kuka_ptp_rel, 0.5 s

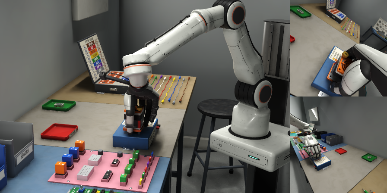R joints 8 23 92 -64 111 109, 533 -191 888, 5 -7 -100, -82 -58 1, 60, tips 22 28 176, 30 109 178, 6 110 178, -18 109 173, -39 110 155. Torso joints 387. Base. Camera 1483 868 1434, -66 -69 -29, -73 69 1

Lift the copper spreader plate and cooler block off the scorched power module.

PTP_REL {A1 -0.02, A2 -0.50, A3 -0.59, A4 -0.70, A5 1.35, A6 -1.17}
GRIP(44.9)
SET_thumb({thumb_x 0.6, thumb_y 8.2, thumb_z -3.0})
SET_index({index_x 0.2, index_y -5.7, index_z -2.1})
SET_middle({middle_x 0.1, middle_y -5.4, middle_z -1.5})
SET_ring({ring_x 0.0, ring_y -6.7, ring_z -2.0})
SET_little({little_x -0.1, little_y -4.2, little_z 0.0})
